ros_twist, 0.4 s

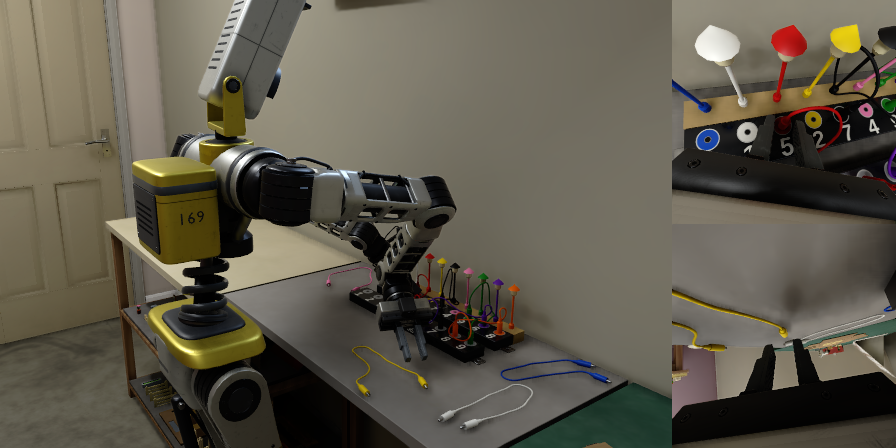R 346 -208 44, -29 -76 -58, 93 -36 0, 25. L 585 79 47, 63 -25 -74, -37 -93 0, 25. Base. Camera -415 -1078 643, 53 81 -27, 84 -55 -1

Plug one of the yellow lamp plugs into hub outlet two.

right_twist: {linear: {x: -0.030, y: -0.073, z: -0.027}, angular: {x: 0.00, y: 0.00, z: 0.00}}
right_gripper: {position: 0.025}
left_twist: {linear: {x: 0.000, y: 0.000, z: 0.000}, angular: {x: 0.00, y: 0.00, z: 0.00}}
left_gripper: {position: 0.025}
cmd_vel: {linear: {x: 0.000, y: 0.000}, angular: {z: 0.000}}
